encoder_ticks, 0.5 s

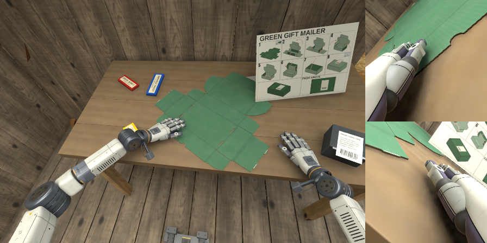R joints 50 67 -64 75 114 -18 -37, 660 -450 754, 38 15 -91, 88 23 41, 29, tips 56 104 74, 27 144 97, 5 153 102, -18 145 97, -40 123 85. L joints 61 29 -67 74 68 -36 -6, 703 65 759, 23 -20 -95, -69 65 -30, 29, tips 55 -104 74, 27 -144 97, 4 -153 102, -18 -147 96, -40 -123 85. Torso joints 564. Base. Camera 250 -144 1533, 58 17 -80, 15 -98 -10
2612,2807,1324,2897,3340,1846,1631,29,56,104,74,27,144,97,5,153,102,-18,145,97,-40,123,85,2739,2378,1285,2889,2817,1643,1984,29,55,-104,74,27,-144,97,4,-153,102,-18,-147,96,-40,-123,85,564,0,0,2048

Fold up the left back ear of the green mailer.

2614,2803,1323,2892,3339,1844,1631,29,56,104,74,27,144,97,4,153,102,-17,146,97,-40,123,86,2746,2366,1274,2863,2828,1612,1978,14,55,-104,74,27,-142,98,4,-131,121,-18,-147,96,-40,-122,85,564,0,0,2048
